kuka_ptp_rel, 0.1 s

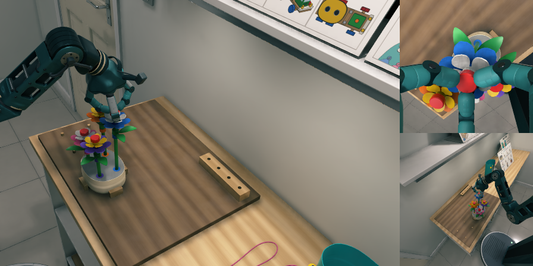R joints 25 3 129 28 -89 152, 435 -90 1071, 17 3 -99, -96 -23 -17, 19, tips 0 -17 136, 15 9 136, -16 9 136. Torso joints 840. Base. Camera 119 -850 1634, 49 62 -61, 82 -58 7

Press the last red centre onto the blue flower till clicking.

PTP_REL {A1 -0.10, A2 -0.03, A3 -0.31, A4 -0.06, A5 0.32, A6 -0.09}
GRIP(3.7)
